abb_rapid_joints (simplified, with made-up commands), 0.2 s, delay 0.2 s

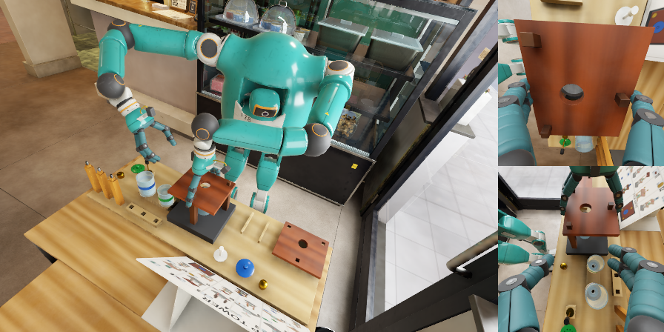R joints 37 91 -34 113 126 -55 24, 394 -256 240, 7 68 -73, 99 -10 1, 81, tips 0 -50 146, 12 48 147, -12 48 147. L joints 89 14 -68 77 -105 92 68, 441 -95 172, 0 0 -100, 98 -18 0, 126, tips 0 80 142, 12 -77 144, -12 -77 144. Torso joints 468. Base. Camera 923 95 751, -74 -9 -67, -25 96 15
T_ROB_R: MoveAbsJ [36.8,90.6,-34.2,113.4,126.4,-55.4,23.6], v10, fine, tool0;
T_ROB_R: g_MoveTo 81.0;
T_ROB_R: Set_thumb [0.0,-49.6,145.8];
T_ROB_R: Set_index [11.5,48.4,146.8];
T_ROB_R: Set_middle [-11.5,48.5,146.8];
T_ROB_L: MoveAbsJ [88.9,13.8,-67.7,76.6,-105.2,92.3,68.3], v10, fine, tool0;
T_ROB_L: g_MoveTo 126.1;
T_ROB_L: Set_thumb [0.0,80.1,142.5];
T_ROB_L: Set_index [11.5,-77.5,144.2];
T_ROB_L: Set_middle [-11.5,-77.4,144.3];
Set_torso [468.0];
Set_base [0.0,0.0,0.0];

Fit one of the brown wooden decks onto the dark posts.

T_ROB_R: MoveAbsJ [39.7,89.0,-36.3,113.2,121.8,-56.8,26.8], v60, fine, tool0;
T_ROB_R: g_MoveTo 81.6;
T_ROB_R: Set_thumb [0.0,-49.6,145.7];
T_ROB_R: Set_index [11.5,48.6,146.5];
T_ROB_R: Set_middle [-11.5,48.8,146.8];
T_ROB_L: MoveAbsJ [88.8,13.7,-67.8,76.4,-105.2,92.2,68.2], v10, fine, tool0;
T_ROB_L: Set_thumb [0.0,79.1,142.5];
T_ROB_L: Set_index [11.5,-77.5,145.2];
T_ROB_L: Set_middle [-11.5,-77.4,145.3];
Set_base [-0.2,-0.1,0.0];
